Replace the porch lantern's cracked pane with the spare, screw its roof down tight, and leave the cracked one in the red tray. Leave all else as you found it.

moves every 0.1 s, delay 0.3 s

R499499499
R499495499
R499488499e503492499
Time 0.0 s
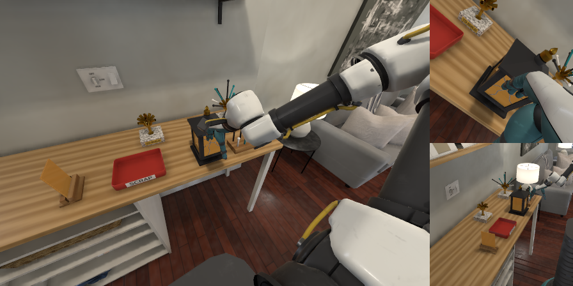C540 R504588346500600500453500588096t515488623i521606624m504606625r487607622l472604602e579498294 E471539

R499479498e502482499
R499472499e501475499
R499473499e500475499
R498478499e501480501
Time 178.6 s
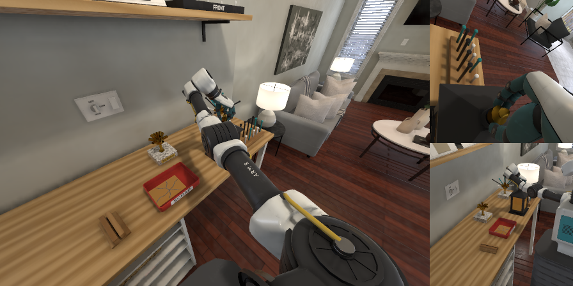C539 R515590412500600500598500520022t515528624i523565625m506565625r490543556l478541551e505564330 E463538

R500499497501474500500t500496500i499504500m500504500
R500499498500468500500t499496500i500504500m500504500
R500498499500462500500
R500498499500454500500r500499502l500499501
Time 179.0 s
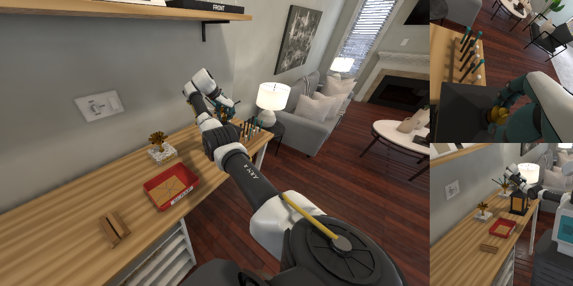C539 R515590412500600500596500529025t515526624i524566626m506566625r490543556l478541551e506569330 E463538

R500498498500448500500m500501500r500497503l501497503
R501497498500445500500r500498506l501498505
R500497498501445500500r500499504
R500498498501444500500r500500503
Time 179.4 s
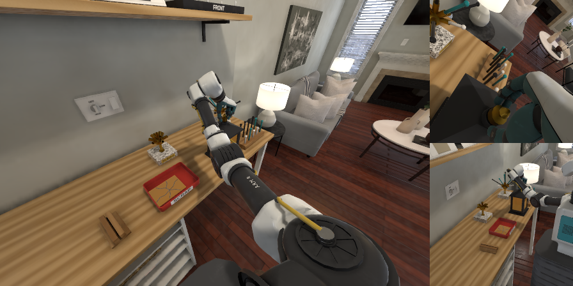C539 R515590412500600500568500573032t515523624i524570626m506570625r490542556l478541551e514585328 E463538

R499498498500445500500r500500502l500500502
R499497498500445501500r500500502
R499497498499445501500r500500502l500500502
R500497499499445501500r500500502
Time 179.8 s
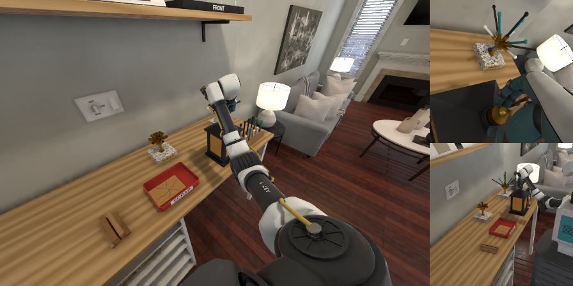C539 R514591412501600500499500600033t515522624i524570626m506571625r490540562l479539556e530592327 E463538

R500497499500450501500r500500502l500500502
R500497499500458502500
R500498498500465501500
R500498497500471500500
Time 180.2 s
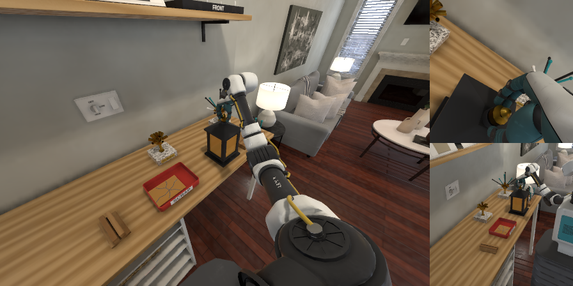C539 R514591412501600499430501571033t515522624i524570626m506571625r490540564l478539558e542585330 E463538

R499497497501483500500
hold
hold
Rt500504500i500496500m500496500
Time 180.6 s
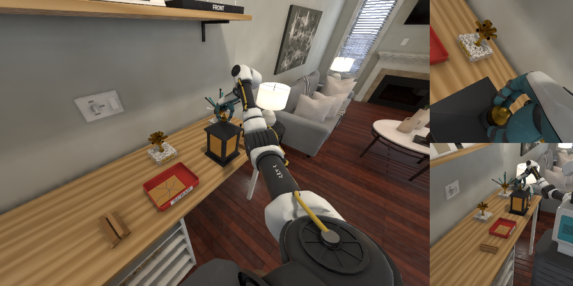C539 R514590412500600499403500523033t515522624i524570626m506571625r490540566l478539560e536569335 E463538

Rt500505500i500494500m500495500
Rt500505500m500495500
Ri500498499m500498499
Rt501510497i499496498m500496498r500500499l501500499
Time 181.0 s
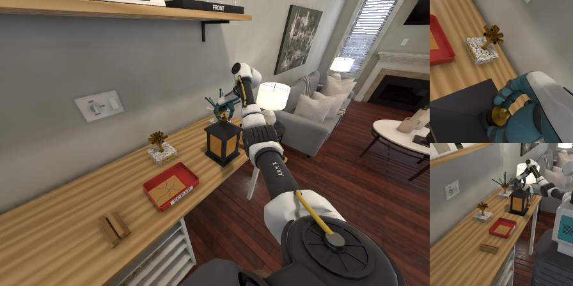C539 R514590412500600500402500522032t515523624i524569626m506570625r490540566l478539560e536569335 E463538

Rt502517495i499492498m500493497r500500497l501500497
R500498497500501500500t502520494i499491498m500491497
R500498498500511500500i499490498r500500497l501500497
R500498498500523500500i498490497m499491497r500500497l501501497
R500498497500531500500t502519494
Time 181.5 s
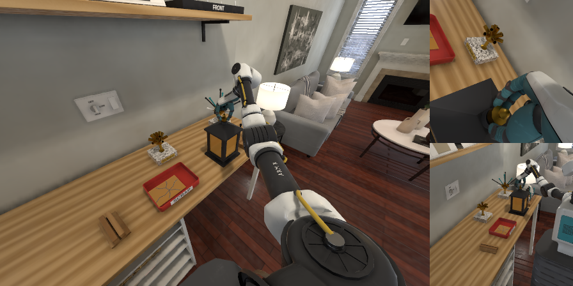C539 R514590412500600500402500522023t515528624i524565625m506566625r490540564l479539558e536569335 E463538

R500498497500538500500r500500497l500500498
R500498498500547500500l500500498
R500498498500554500500r499501497l500500498
R499498498500556500500
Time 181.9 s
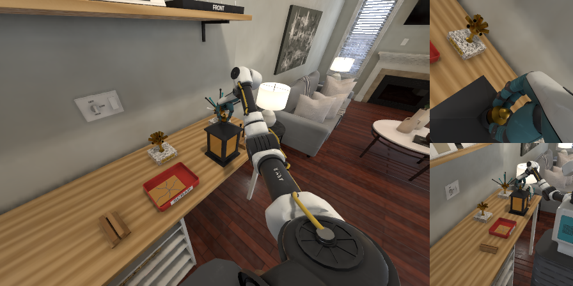C539 R514590412500600500414500552022t514528624i524564625m506565625r491540560l479540554e542581331 E463538

R499498498500556500500
R500498498500556500500r500501499l500501499
R500498498500557500500
R500498498499557499500
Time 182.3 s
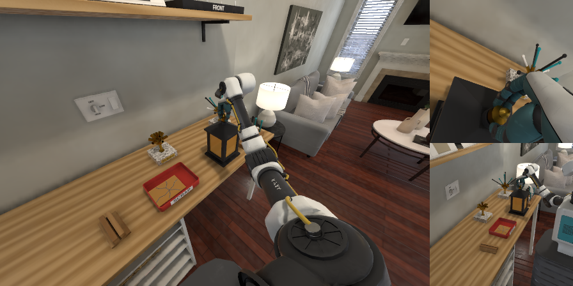C539 R514590412500600500461500592022t514528624i524565625m506565625r490541558l479540552e539590328 E463538

R500498498499556499500r500501499l500501499
R500498498499555499500
R500498497500549499500
R500498497500540499500
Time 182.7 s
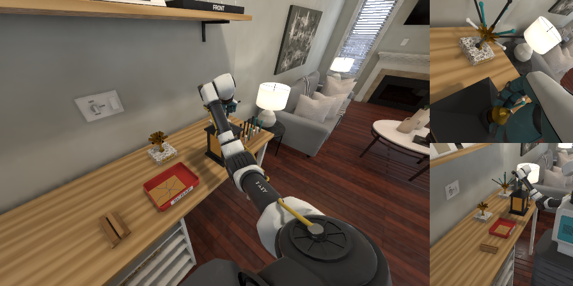C539 R515590412499600500547501588022t514528624i524565625m505565625r490542557l478541551e517588327 E463538

R501498497500531499500
R500498498500528500500
R500498497500523500500
R500498497500513500500
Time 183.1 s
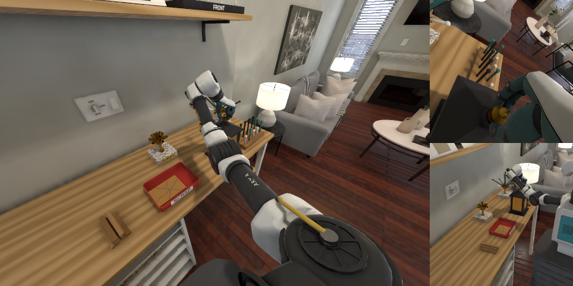C539 R515590412500600500590500544022t514528624i524565625m505565625r490542556l478542551e507574329 E463538

hold
hold
hold
R500498497500498500500t501510497i499494498m500495498
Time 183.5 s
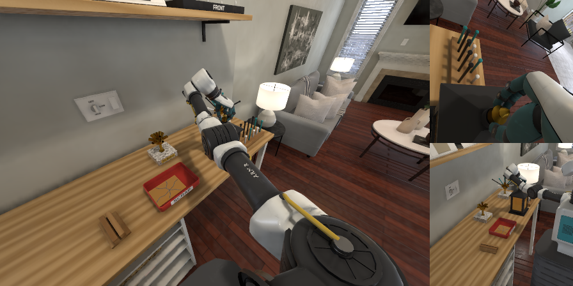C539 R515590412500600500598500519022t514528624i524565625m505565625r490542556l478542551e505564330 E463538

R500498497500494500500t500501500i500499500m500499500
R500498497500484500500t500498500i500502500m500502500
R500498497500475500500t500496500i500504500m500504500
R500498498500469500500m500504500
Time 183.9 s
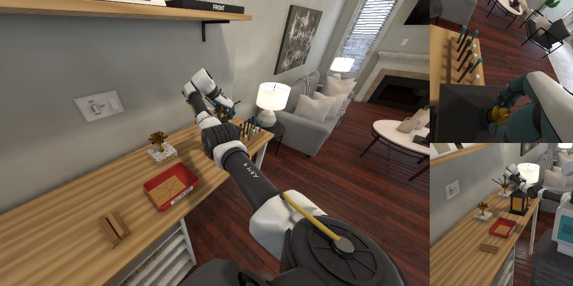C539 R515590412500600500597500523023t515527624i524565625m505565625r490542556l478542551e505566330 E463538

R500498498500462500500i500502500
R501498499500453500500
R501498498500448500500i500501500r500500503l500499504
R501497498500445500500i500501500m501501500r500499504l500499503
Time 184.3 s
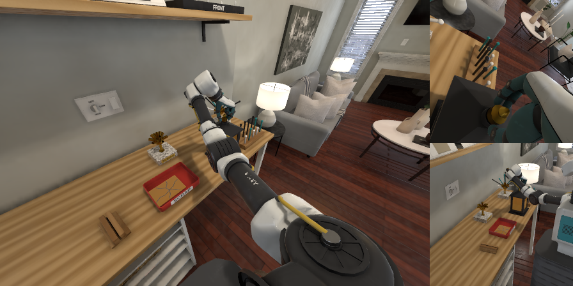C539 R515590412500600500580500560031t515524624i524569625m505570625r490542556l478542551e511581328 E463538

R500498498500444500500r500498508l501498506
R499498498500445501500l500499503
R499497498500445501500l500500503
R499497499500445501500r500500502l500500502
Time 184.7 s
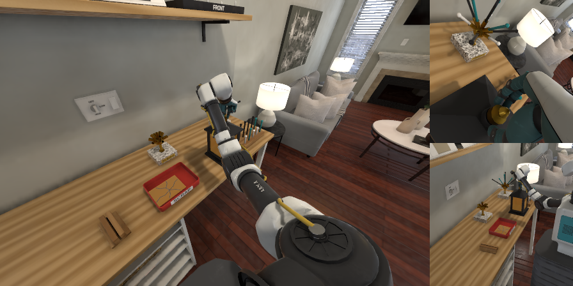C539 R515591412501600500518500598032t515523624i524570625m506571625r490541561l478540555e526592327 E463538

R499497499500445501500r500500502
R500497499500445501500
R500497498500450501500l501500501
R500497498500459501500
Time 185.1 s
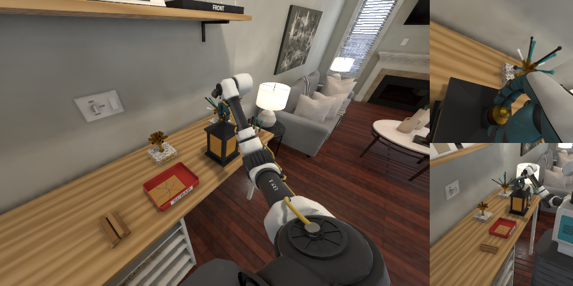C539 R514591412501600500453501588032t515523624i524570625m506571625r490540565l478540558e538590328 E463538

R500498499500465501500
R500498498500471501500
R499498497500483500500
hold
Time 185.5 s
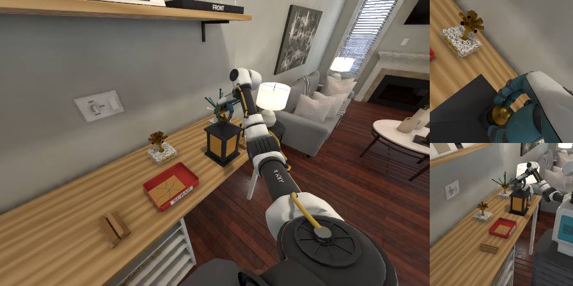C539 R514590412500600500407500536032t515523624i524570625m506571625r490540566l479539559e539575334 E463538

hold
hold
Rt500502500i500496500m500497500
Rt500504500i500495500m500495500
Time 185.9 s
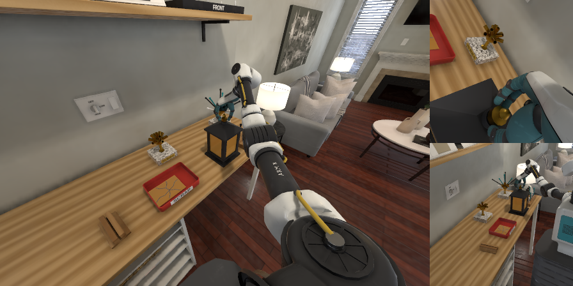C539 R514590412500600500402500522032t515523624i524570625m506571625r490540566l479540559e536569335 E463538

Ri500495500
Rt500503500m500496500
Rt501504499i499498499m500498499
Rt501511497i499494498m500495498r500500497l500500498
Rt502518495i498491498m499492497
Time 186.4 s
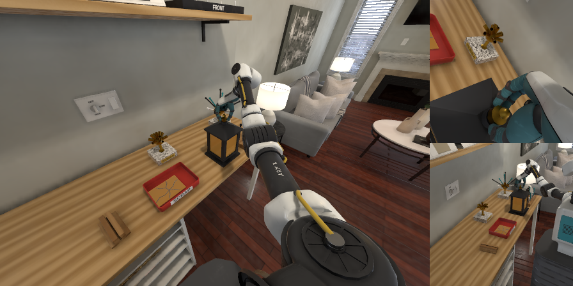C539 R514590412500600500402500522025t515526624i524566626m506566625r490540566l479540559e536569335 E463538

R500498498500510500500t502518495i499491498r500500497l500500497
R500497498500523500500t501518495i499490498m500491497r500500497
R500498497501532500500t501519495i499490497r500500497l501501498
R500498497501539500500r500500497l501501498
R500498498500546500500t503518495r500500497l500501498
